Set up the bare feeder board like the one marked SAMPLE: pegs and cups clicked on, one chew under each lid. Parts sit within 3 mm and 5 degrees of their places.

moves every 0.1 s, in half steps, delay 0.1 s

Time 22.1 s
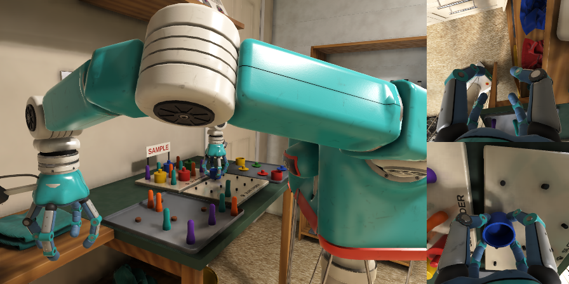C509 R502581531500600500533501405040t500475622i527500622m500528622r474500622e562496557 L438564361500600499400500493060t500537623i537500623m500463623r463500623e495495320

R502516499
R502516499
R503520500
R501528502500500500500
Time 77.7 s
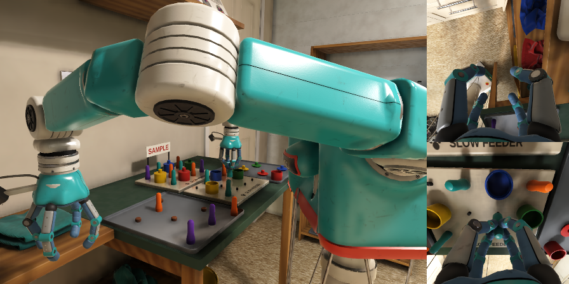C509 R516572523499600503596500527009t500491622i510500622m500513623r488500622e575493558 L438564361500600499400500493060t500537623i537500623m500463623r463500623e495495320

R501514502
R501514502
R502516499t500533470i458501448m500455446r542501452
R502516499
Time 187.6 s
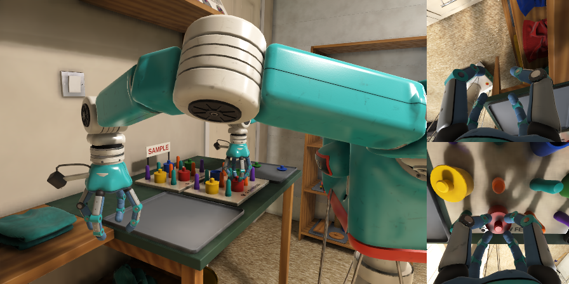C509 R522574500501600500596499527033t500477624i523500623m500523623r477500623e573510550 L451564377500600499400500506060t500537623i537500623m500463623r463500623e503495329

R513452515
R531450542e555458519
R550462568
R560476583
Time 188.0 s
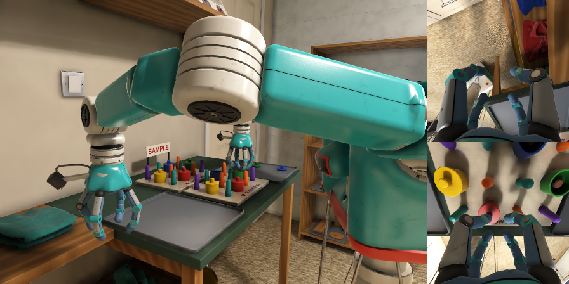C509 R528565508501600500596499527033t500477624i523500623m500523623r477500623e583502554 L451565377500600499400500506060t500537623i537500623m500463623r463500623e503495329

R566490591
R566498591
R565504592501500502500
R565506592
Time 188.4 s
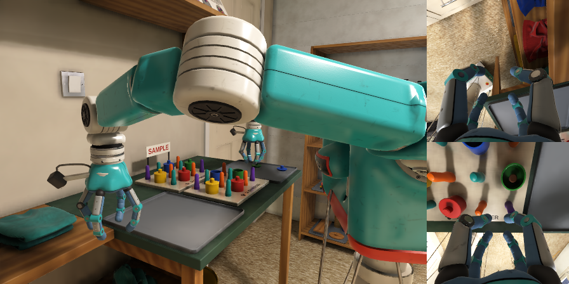C509 R540564525501600500596499527033t500477624i523500623m500523623r477500623e601497556 L451564377500600499400500506060t500537623i537500623m500463623r463500623e503495329

R566508591
R566512591
R566514591
R565514592
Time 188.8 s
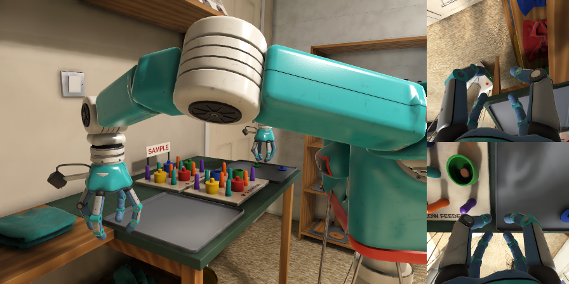C509 R556567547500600500596499527033t500477624i523500623m500523623r477500623e623488551 L451564377500600499400500506060t500537623i537500623m500463623r463500623e503495329

R565516592500498500500
R566516591
R565516589
R565518589
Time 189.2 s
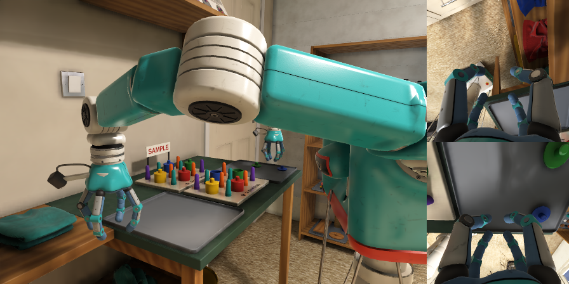C509 R570571566500600500596500527033t500477624i523500623m500523623r477500623e631484547 L451564377500600499400500506060t500537623i537500623m500463623r463500623e503495329

R560516583501500502500
R552514574
R541510557
R530508538
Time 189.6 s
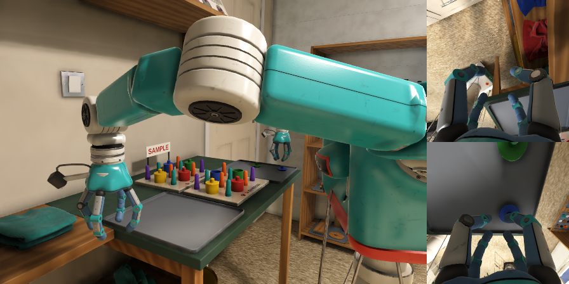C509 R581575582500600500596500527033t500477624i523500623m500523623r477500623e632484547 L451564377500600499400500506060t500537623i537500623m500463623r463500623e503495329

R517506523
R508504509
R501502502
hold
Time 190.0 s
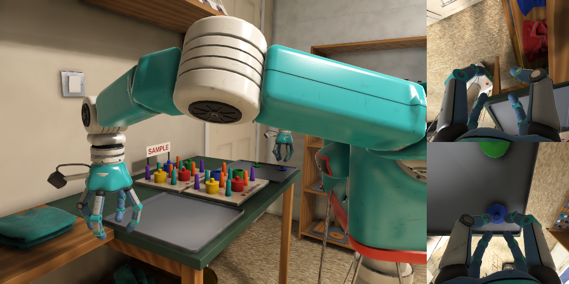C509 R583576585500600500596500527033t500477624i523500623m500523623r477500623e631484547 L451564377500600499400500506060t500537623i537500623m500463623r463500623e503495329

hold
hold
R500508497
R500520497500498500500
R500532497
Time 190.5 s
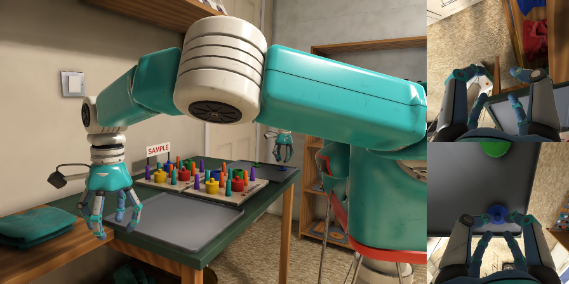C509 R583579585500600500596500528033t500477624i523500623m500523623r477500623e630485548 L451564377500600499400500506060t500537623i537500623m500463623r463500623e503495329

R500534500t500505500i496500500m500496500r504500500
R500528500t500506500i495500500m500495500r505500500
R501518502t500506500i495500500r505500500
R503508500t500506500i495500500m500495500r505500500
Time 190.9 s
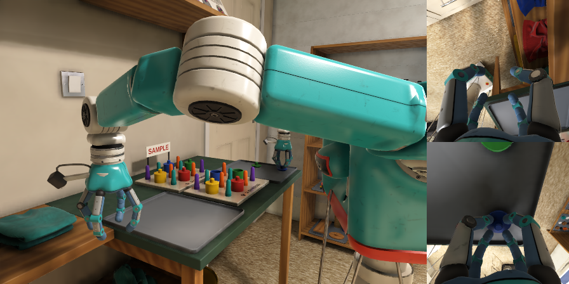C509 R583584585500600500596500528025t500481624i520500623m500520623r480500623e628487549 L451564378500600499400500506060t500537623i537500623m500463623r463500623e503495329

Rt500506500i495500500m500495500r505500500
R502498499t500506500i495500500m500495500r505500500
Rt500506500i495500500m500495500r505500500
Rt500506500i495500500m500495500r505500500
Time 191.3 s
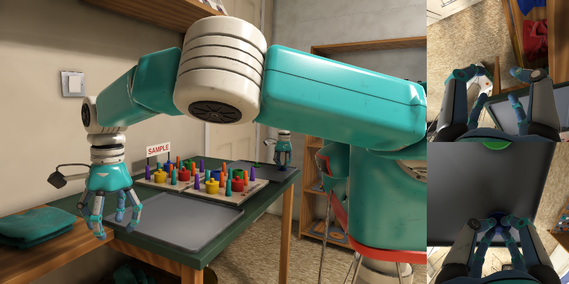C509 R583585585500600500596500528013t500489624i514500623m500515624r486500623e628487549 L451564377500600499400500506060t500537623i537500623m500463623r463500623e503495329

Rt500500499i494500500m500499500r506500500
Ri499500499m500500499r506500499
R502496499t500508496i491500495m500489495r509500495
R499480498t500515493i483500490m500481490r516500490
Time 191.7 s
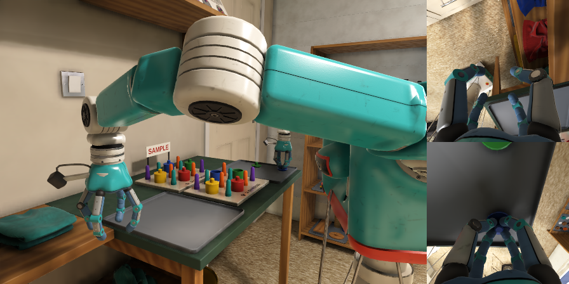C509 R583585585500600500596500528012t500489623i513500624m500515624r489500624e628487549 L451564377500600499400500506060t500537623i537500623m500463623r463500623e503495329

R492464494t500519490i475500484m500475485r523500484
R467458476r522500485e509498498
R439460460500498500500r521500486
R423462450t500516490m500475485
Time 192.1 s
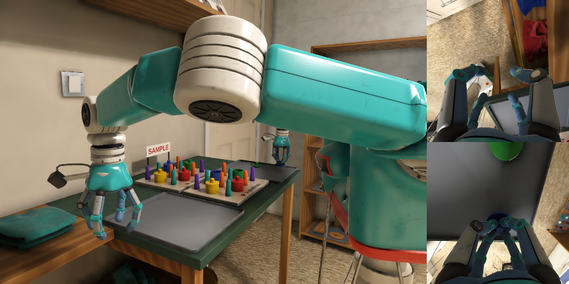C509 R576577580500600500596500529009t500492623i512500623m500514623r490500623e629486549 L451564377500600499400500506060t500537623i537500623m500463623r463500623e503495329

R419462445499496498500
R417462442500496500500
R417464442500496500500
R417466442498496501500
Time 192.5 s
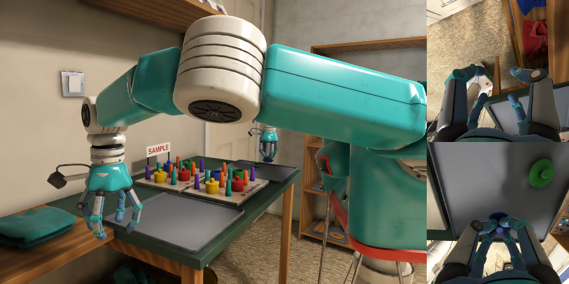C509 R560571570500600500595500531009t500492623i512500623m500514623r490500623e625488551 L451564377500600499400500506060t500537623i537500623m500463623r463500623e503495329

R414466442498496501500
R415468443500496500500
R414472442
R414474442500496500500i477501485r520501487
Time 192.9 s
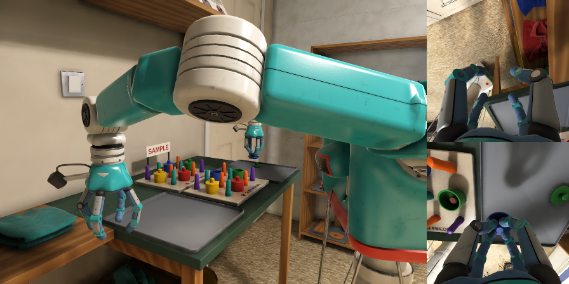C509 R542565558500600500594500534009t500492623i512500623m500514623r490500623e614493555 L451564377500600499400500506060t500537623i537500623m500463623r463500623e503495329

R414478442e419518503
R414482442500496500500e414518497
R413488440501496502500
R414500439498496501500
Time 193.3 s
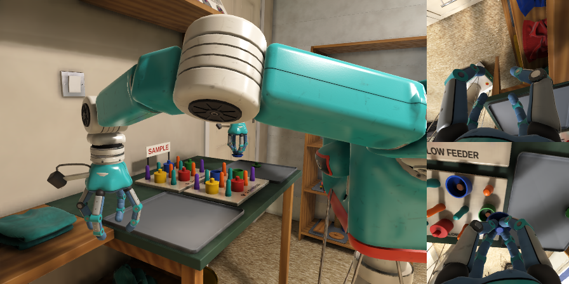C509 R520561544500600500593500536009t500492623i512500623m500514623r490500623e591500555 L451564377500600499400500506060t500537623i537500623m500463623r463500623e503495329

R417510442498496501500t500517489i477501485r519501487
R430522452500496500500i477501485r519501487
R446532462501496502500i477501485m501475484r519501487
R468534477i477501485m501475484r519501487
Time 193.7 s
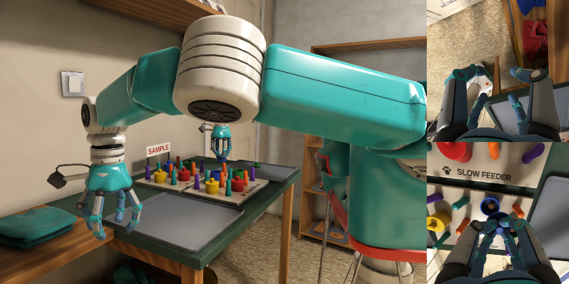C509 R504566533500600500592500539009t500492623i512500623m500514623r490500623e574505551 L451564377500600499400500506060t500537623i537500623m500463623r463500623e503495329

R487530490500498500500i477502485m501475484r519502488
R497518497i477502485m501475484r519502488
R500508497i477502485m501475484r519502488
Ri477502485m501475484r519502488
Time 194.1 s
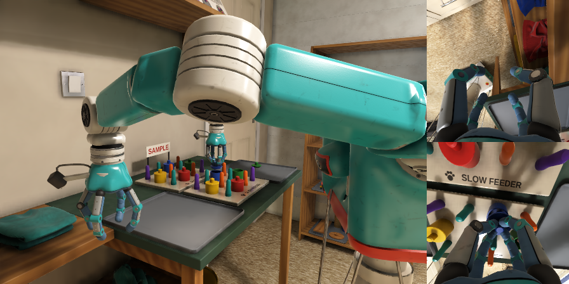C509 R502570532500600500592500540009t500492623i512500623m500514623r490500623e572508550 L451564377500600499400500506060t500537623i537500623m500463623r463500623e503495329

R503498500i477502485m501475484r519502488
Ri477502485m501475484r519502488
Ri477502485m501475484r519502488
R502498499i477502485m501475484r519502488
R502504499i477502485m501475484r518502488
R502510496502500499500i477502485m501475484r518502488
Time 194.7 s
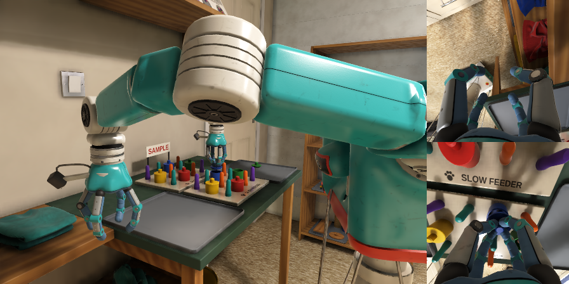C509 R502571532500600500592500540009t500492623i512500623m500514623r490500623e572508550 L451564377500600499400500506060t500537623i537500623m500463623r463500623e503495329

R502514496i477502485m501475484r518502488
R502514499i477502485m501475484r518503489
R501512502i477503485m501475484r518503489
R502510499i477503485m501475484r518503489
